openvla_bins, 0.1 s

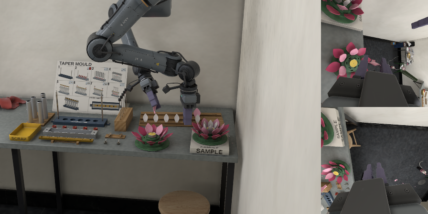R 108 56 1703, -1 94 35, 12 35 -93, 15. L -22 -9 1978, 35 86 -37, -31 -27 -91, 37. Base. Camera 898, 1 -93 -36

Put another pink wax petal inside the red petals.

128 128 128 128 128 128 41 128 134 126 150 139 131 90 128 128 128
